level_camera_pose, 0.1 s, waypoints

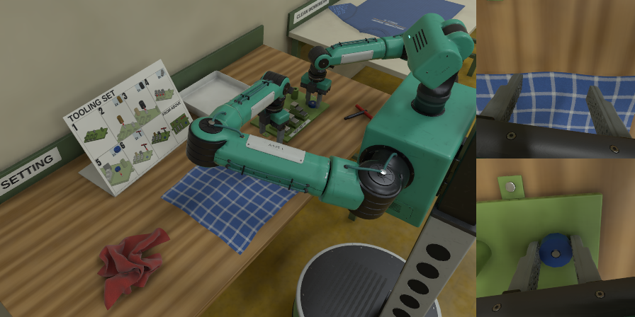R 299 998 1364, 0 100 0, 82 0 -57, 34. L 105 911 1059, -1 100 1, 64 1 -77, 73. Base. Camera 1023, 0 69 72, 100 1 0
R575749591500600500582500443034 L526728515499600501564501423073 B500500500

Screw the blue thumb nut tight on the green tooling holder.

R575749591500600500550500413000 B500501500
